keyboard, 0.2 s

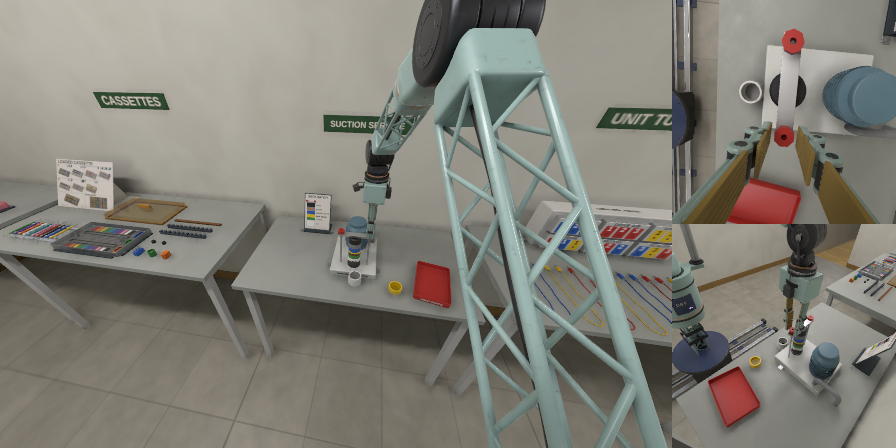R 150 586 777, 0 100 0, 21 0 98, 38. Camera 834, 0 58 81, 100 0 0

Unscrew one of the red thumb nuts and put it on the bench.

> e17
